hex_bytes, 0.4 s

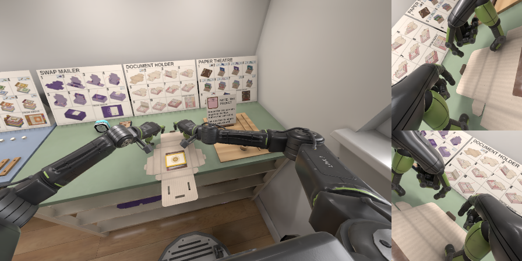R -86 488 469, -38 89 27, -53 -44 72, 39, tips 15 10 115, 15 84 117, 6 44 74, -10 40 66, -21 39 59. L -194 492 449, 0 95 31, -53 26 -81, 39, tips 15 -10 116, 15 -84 116, 6 -44 74, -10 -40 66, -21 -39 60. Base. Head -12 44. Camera 1315, 0 70 72, 100 0 0

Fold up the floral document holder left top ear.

7F27AE83B8197FF7D393D8007F280780080080080080080080080080080080080081382985280080080096D800800800800800800800800800800800800800800800800800800800800
